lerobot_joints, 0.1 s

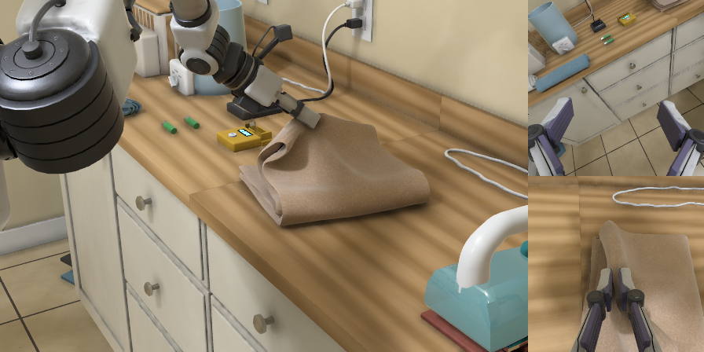R joints 116 -7 81 -81 -43 -57, 715 -336 953, 41 -67 -62, -78 -61 15, 8. L joints 133 43 95 54 -46 21, 619 345 1035, 48 -75 -45, -87 -35 -35, 96. Torso joints 684. Camera -529 -608 1428, 88 25 -42, 26 -96 -2
{"right_j1.pos": 115.8, "right_j2.pos": -7.1, "right_j3.pos": 81.0, "right_j4.pos": -81.5, "right_j5.pos": -43.0, "right_j6.pos": -57.4, "right_grip.pos": 8, "left_j1.pos": 133.2, "left_j2.pos": 42.9, "left_j3.pos": 94.7, "left_j4.pos": 54.1, "left_j5.pos": -46.1, "left_j6.pos": 21.4, "left_grip.pos": 100, "t1.pos": 684.1}

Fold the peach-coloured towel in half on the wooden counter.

{"right_j1.pos": 107.9, "right_j2.pos": -8.3, "right_j3.pos": 68.3, "right_j4.pos": -73.4, "right_j5.pos": -46.1, "right_j6.pos": -71.7, "right_grip.pos": 4, "left_j1.pos": 133.1, "left_j2.pos": 42.9, "left_j3.pos": 94.6, "left_j4.pos": 54.1, "left_j5.pos": -46.2, "left_j6.pos": 21.5, "left_grip.pos": 100, "t1.pos": 684.1}
